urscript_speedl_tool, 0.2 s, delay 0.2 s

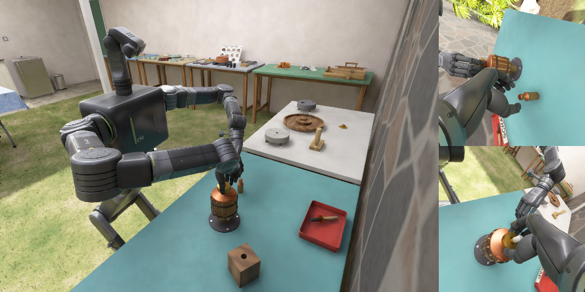R 0 520 637, -1 100 -1, 12 1 99, 37, tips 14 22 124, 22 73 126, 4 75 126, -13 67 121, -28 68 109. L 66 587 810, 37 89 -29, 61 0 79, 40, tips 15 -19 124, 21 -74 125, 4 -75 125, -13 -75 122, -28 -77 109. Base. Camera 688, -1 49 87, 100 2 0

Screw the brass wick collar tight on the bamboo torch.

speedl(in_tool([-0.002, 0.005, 0.001, 0.00, 0.01, 1.16]), a=5) # right
rq_move(196) # right
set_thumb([0.006, 0.002, -0.004]) # right
set_index([0.000, 0.000, 0.000]) # right
set_middle([0.000, 0.000, 0.000]) # right
set_ring([0.000, 0.000, 0.000]) # right
set_little([0.000, 0.000, 0.000]) # right
speedl(in_tool([0.000, 0.000, 0.000, 0.00, 0.00, 0.00]), a=5) # left
rq_move(147) # left
set_thumb([0.000, 0.000, 0.000]) # left
set_index([0.000, 0.000, 0.000]) # left
set_middle([0.000, 0.000, 0.000]) # left
set_ring([0.000, 0.000, 0.000]) # left
set_little([0.000, 0.000, 0.000]) # left
set_base([0.000, 0.000, 0.00])
